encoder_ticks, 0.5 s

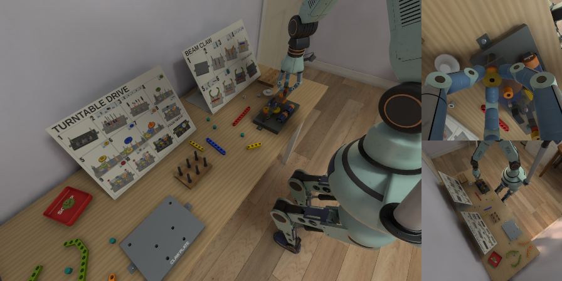R joints 30 20 120 10 31 -154, 333 -209 817, 0 0 -100, -43 90 0, 20, tips 0 -18 146, 16 9 147, -16 9 147. Torso joints 193. Base. Camera 108 572 1355, 44 -48 -76, -79 -62 -6
2391,2275,3412,2161,2405,297,20,0,-18,146,16,9,147,-16,9,147,193,0,0,2048

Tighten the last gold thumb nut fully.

2392,2274,3415,2163,2400,993,5,0,-7,142,1,2,139,-2,0,139,193,0,0,2048
